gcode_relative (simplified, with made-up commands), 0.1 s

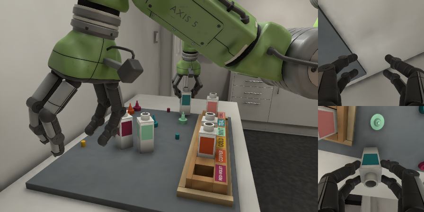R 518 -265 117, 8 -24 -97, 96 28 1, 37, tips 18 -27 146, 18 26 146, -18 26 146, -18 -27 146. L 596 383 207, 23 8 -97, 42 89 18, 55, tips 18 36 147, 18 -36 147, -18 -36 147, -18 35 147. Base. Camera 403 651 355, 23 -92 -31, -97 -25 2

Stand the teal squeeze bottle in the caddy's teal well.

T1 G91 G1 X6.9 Y5.3 Z11.5 A0.7 B-0.4 C4.8 S22.6
